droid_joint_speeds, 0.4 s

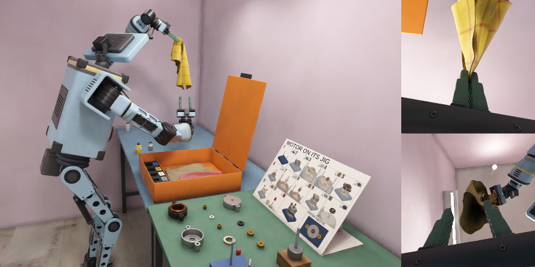R joints 71 10 -66 59 38 75 29, 579 -11 352, 14 41 90, -95 32 0, 50. L joints 154 19 -81 74 94 -78 38, 533 28 705, 74 -35 -57, 43 90 0, 3. Torso joints 462. Base. Camera -284 -1569 642, 52 81 -28, 85 -53 5

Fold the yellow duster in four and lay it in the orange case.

[0.00, 0.00, 0.00, 0.00, 0.00, 0.00, 0.00, 0.55, 0.00, 0.00, 0.00, 0.00, 0.00, 0.00, 0.00, 1.00, 0.000, 0.000, 0.000, 0.000]
